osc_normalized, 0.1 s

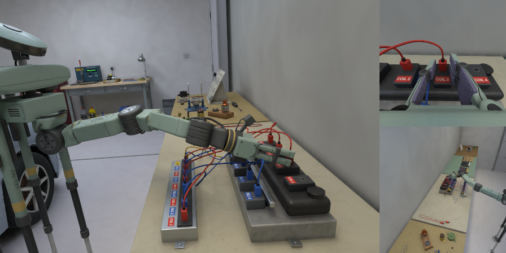R 1110 -82 149, 90 26 -33, 28 -96 1, 31. Base. Camera 1058 -774 447, -29 91 -29, 96 28 -8

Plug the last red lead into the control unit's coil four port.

[-0.065, -0.023, 0.056, 0.000, 0.000, 0.000, 0.48, 0.000, 0.000, 0.000]
